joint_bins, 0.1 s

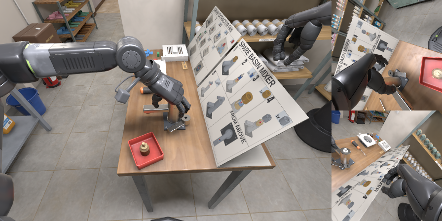R joints 106 48 -75 94 90 -80 19, 521 -193 332, 0 0 -100, 87 49 0, 10, tips 15 34 124, 24 60 125, 6 59 125, -10 41 66, -22 39 59. L joints 101 46 -97 110 103 -53 -40, 441 93 155, 27 6 -96, 9 99 9, 73, tips 15 -3 124, 24 -91 125, 6 -91 126, -10 -41 66, -22 -39 59. Torso joints 305. Base. Head 13 46. Camera 85 18 546, 65 16 -74, 23 -97 -1

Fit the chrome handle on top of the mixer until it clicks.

128 128 128 128 128 128 128 27 128 128 128 128 128 128 128 128 128 128 128 128 128 128 128 117 127 131 122 138 122 84 193 128 128 128 128 128 128 128 128 128 128 128 128 128 128 128 128 128 128 128 128 128
